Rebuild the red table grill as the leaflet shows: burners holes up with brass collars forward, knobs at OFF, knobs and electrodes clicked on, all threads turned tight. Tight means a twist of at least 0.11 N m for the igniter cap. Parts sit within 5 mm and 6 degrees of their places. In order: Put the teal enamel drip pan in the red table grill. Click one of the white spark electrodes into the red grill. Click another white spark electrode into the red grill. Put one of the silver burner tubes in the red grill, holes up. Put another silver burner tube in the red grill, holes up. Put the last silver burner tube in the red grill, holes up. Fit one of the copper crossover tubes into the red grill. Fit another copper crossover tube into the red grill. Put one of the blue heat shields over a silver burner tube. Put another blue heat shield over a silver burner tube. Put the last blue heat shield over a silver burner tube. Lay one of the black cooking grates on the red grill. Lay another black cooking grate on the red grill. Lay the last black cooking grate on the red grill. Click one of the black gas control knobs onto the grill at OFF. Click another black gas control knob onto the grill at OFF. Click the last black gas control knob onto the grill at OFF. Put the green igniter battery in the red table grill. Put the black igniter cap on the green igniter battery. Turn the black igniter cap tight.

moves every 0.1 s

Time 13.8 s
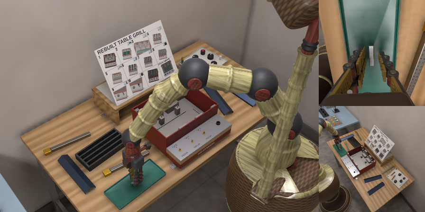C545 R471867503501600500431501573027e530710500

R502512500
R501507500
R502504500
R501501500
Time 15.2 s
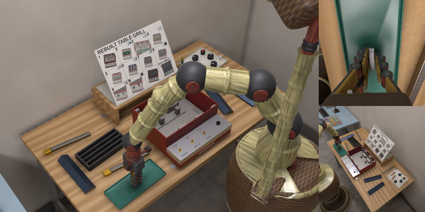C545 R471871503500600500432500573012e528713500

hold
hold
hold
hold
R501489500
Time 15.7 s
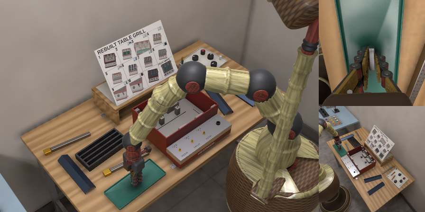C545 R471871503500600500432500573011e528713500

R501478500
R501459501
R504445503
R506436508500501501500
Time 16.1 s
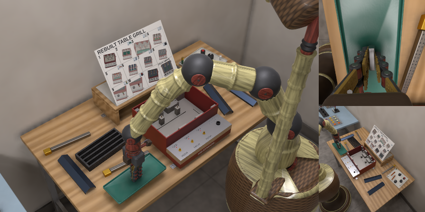C545 R471857503500600500431500573011e534703500

R509435512
R514438519
R518441525500501499500
R523448533
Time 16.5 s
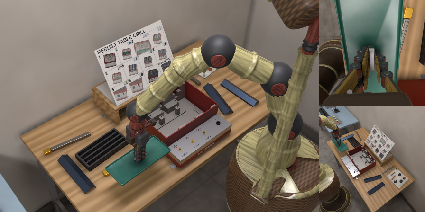C545 R476832511499600500432499574011e549686503

R527455540
R532466546
R535474550501501499500
R537484553
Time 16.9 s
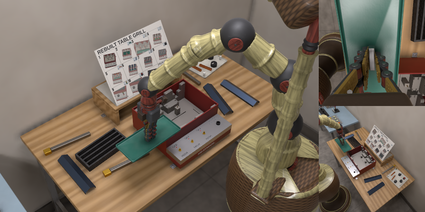C545 R488818529499600499433500574011e563677509

R537491554501501499500
R537498554
R538504554501501500500
R537509553501501500500
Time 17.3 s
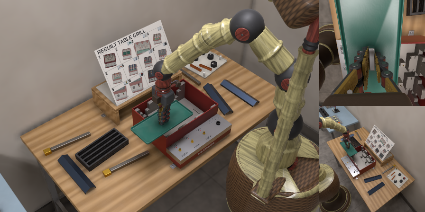C545 R503818552499600499434500575011e571675518

R538513552
R537516551501501499500
R535519549
R530519543
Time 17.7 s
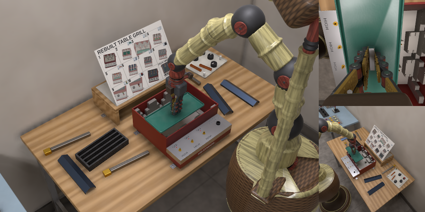C545 R518825573500600499434501575011e573678529

R524518534
R516513522
R510509512
R505503505
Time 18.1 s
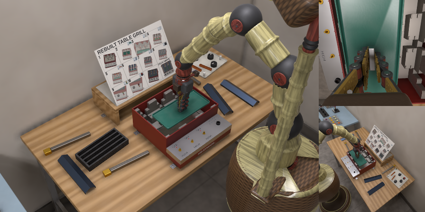C545 R525832583500600499434500576011e573682536

hold
hold
R499501503
R498506506
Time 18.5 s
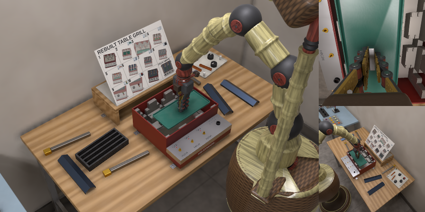C545 R525833584500600500434500575011e573682537

R499517505
R500527502501500500500
R502535499
R501537499
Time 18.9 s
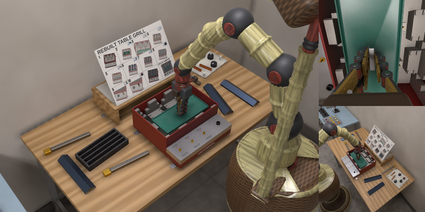C545 R524844585501600500434500575011e568689542

R501534499
R502529499
R502523500
R501517500
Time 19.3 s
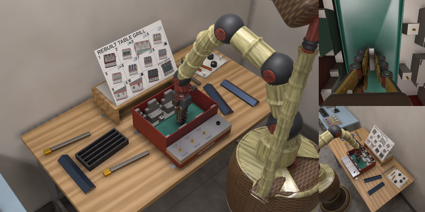C545 R524858585501600500434500575011e562698548

R502510499
R501505499
R501501500
hold
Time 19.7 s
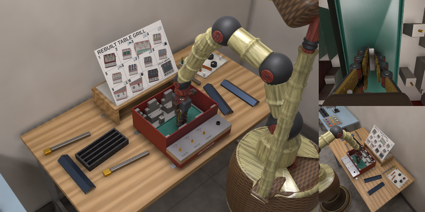C545 R524862585500600500434500575011e561701549

hold
hold
R501498500
R501500500
R501503500
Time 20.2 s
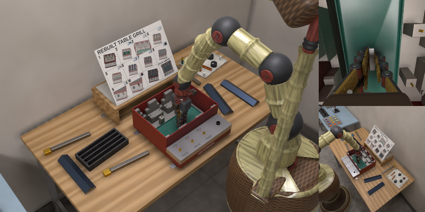C545 R524863585500600500434500575011e560701549

R501505500
R501504500
R501503499
R501501499
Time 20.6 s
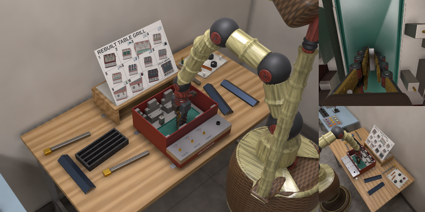C545 R524866585500600500434500575011e559703550

R502500500
hold
R501498500
hold
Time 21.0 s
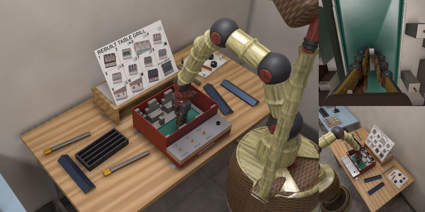C545 R524866585500600500434500575011e559704551

hold
R501497500
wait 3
R501499500500500500510
hold
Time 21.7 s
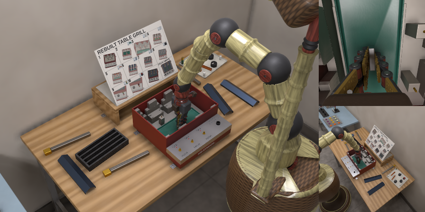C545 R524866585500600500434500575011e559704551

hold
hold
hold
hold
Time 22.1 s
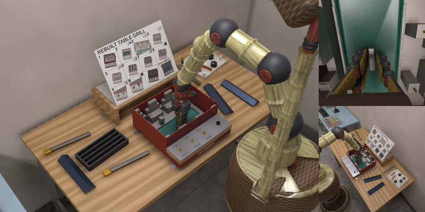C545 R524866586500600500434500575021e559704551

R502498499
R502491499
R501483500500500500505
R502467503500501500500
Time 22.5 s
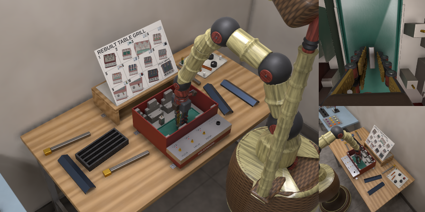C545 R524863586500600500434500575025e560702549

R506454506
R512447519500502500500
R519451531500503500500
R524460543500503500500
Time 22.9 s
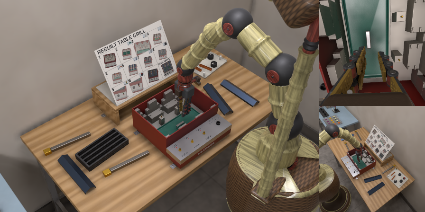C545 R528844593500600501437499577027e570690546

R528468549500503499500
R530476552499504499500
R531481554500504499500
R532487555500504499500
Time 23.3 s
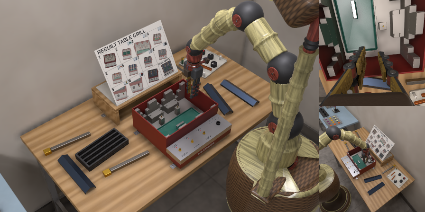C545 R540833614500600500441500580027e579688553

R532490555501504499500
R533495555501504500500
R533500555501504500500
R532506555501504499500
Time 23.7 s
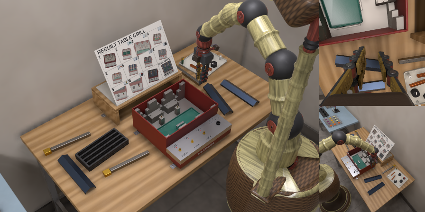C545 R553831638500600500445500584027e585693565

R531511553501504499500
R529519550501503499500
R527527546501503500500
R520533534501503500500
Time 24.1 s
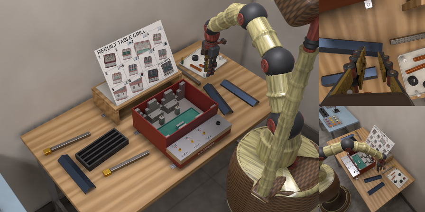C545 R565839660501600499449501586027e590706580

R513534522
R506527510502501499500
R502518503
R500508499502501500500
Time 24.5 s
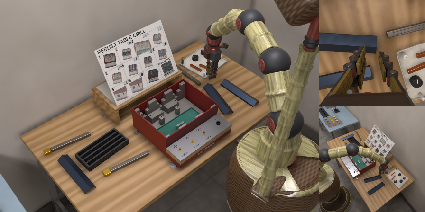C545 R568851667501600499451501587027e590716586

hold
hold
hold
hold
hold
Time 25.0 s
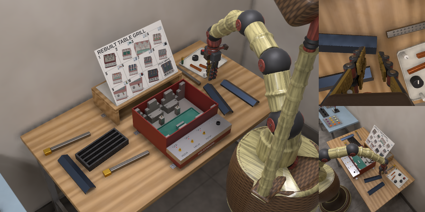C545 R568852666501600500452500588027e590717586

R500498498
R499498497
hold
hold
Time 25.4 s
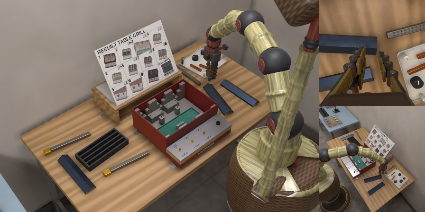C545 R568852666501600500452500588027e590717586

hold
B501498500
B505490500
B512478500
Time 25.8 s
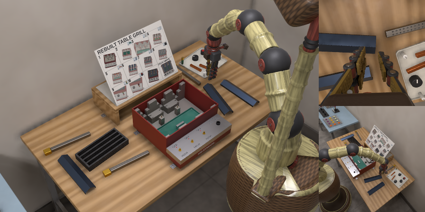C545 R569851668501600501452500588027e591717588

B519465500
B524455500
B528449500
B529447500
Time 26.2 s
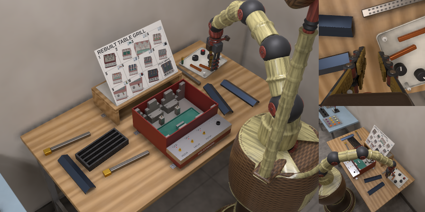C545 R574852691501600500452500588027e595717608

B528448500
B525454501
B520463500
B513475500
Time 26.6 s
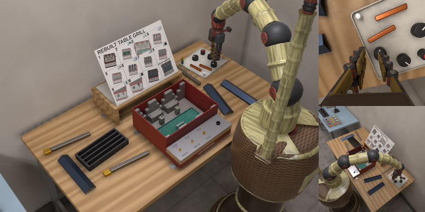C545 R579852710501600500452500588027e600716628

B506488500
hold
hold
hold
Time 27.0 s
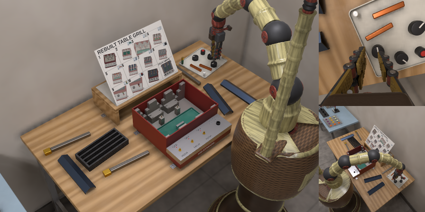C545 R579851711501600501452500588027e601716631

hold
hold
hold
hold
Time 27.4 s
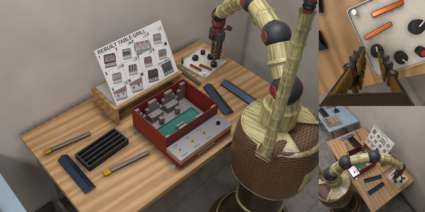C545 R579852712501600500452500588027e601717632

hold
R504497505
R509497514500501500500
R516497527500502500500
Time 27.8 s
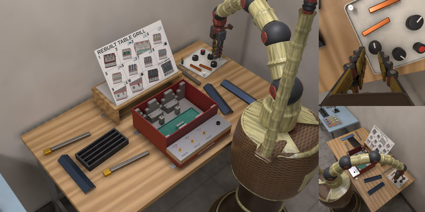C545 R582852716501600500453500588027e602718633

R521497535500503500500
R522499536500503500500
R519502530
R512504519501501500500
